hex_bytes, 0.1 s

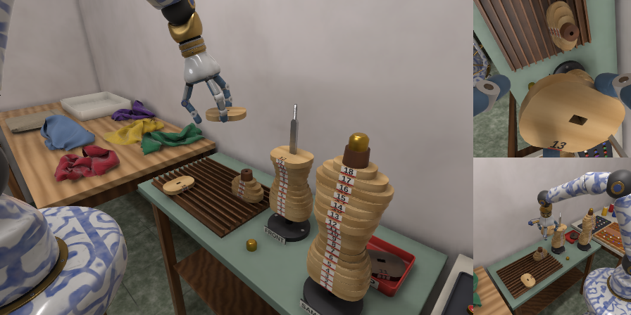R -60 205 677, 27 96 -2, 96 -27 -9, 86, tips 0 -50 146, 45 25 147, -45 25 147. Base. Camera 1275, -2 44 90, 100 4 0

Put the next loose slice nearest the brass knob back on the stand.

7E38A97B67FB7B48DF801800800800800800800800800800800800800
